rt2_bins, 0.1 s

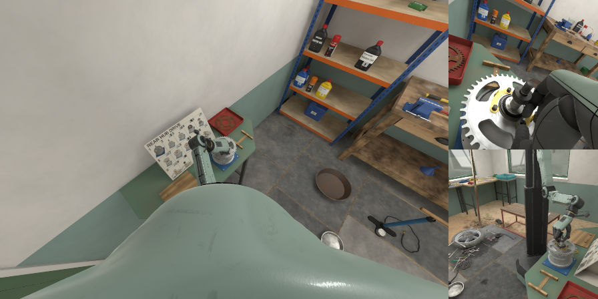R 620 -9 142, 15 1 -99, 27 -96 3, 5, tips 22 39 129, 24 74 130, 8 53 89, -13 49 80. Base. Head -3 58. Camera 98 -4 992, 53 -3 -85, -5 -100 0

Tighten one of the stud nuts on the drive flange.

0 128 128 128 128 128 128 244 128 128 128 128 128 128 128 128 128 128 128 128 128 128 128 128 128
